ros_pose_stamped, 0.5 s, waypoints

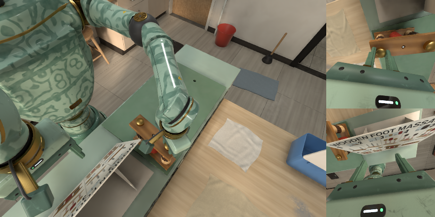R 476 -182 1191, 0 0 -100, 0 -100 0, 80. L 601 41 1051, -1 0 -100, -89 46 0, 27. Base. Camera 678 -137 1552, -29 47 -84, 82 58 4
right_pose: {position: {x: 0.4756, y: -0.1818, z: 1.1910}, orientation: {x: 1.000, y: 0.000, z: -0.001, w: 0.000}}
right_gripper: {position: 0.0800}
left_pose: {position: {x: 0.6005, y: 0.0411, z: 1.0511}, orientation: {x: 0.520, y: -0.854, z: 0.000, w: 0.004}}
left_gripper: {position: 0.0268}
base: {forward: 0.0000, left: 0.0000, turn_left: 0.000}

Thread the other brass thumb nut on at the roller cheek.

right_pose: {position: {x: 0.4754, y: -0.1811, z: 1.1907}, orientation: {x: 1.000, y: 0.000, z: 0.000, w: 0.000}}
left_pose: {position: {x: 0.6010, y: 0.0411, z: 1.0495}, orientation: {x: 0.002, y: -1.000, z: 0.006, w: 0.002}}
left_gripper: {position: 0.0005}
base: {forward: 0.0002, left: 0.0000, turn_left: 0.000}
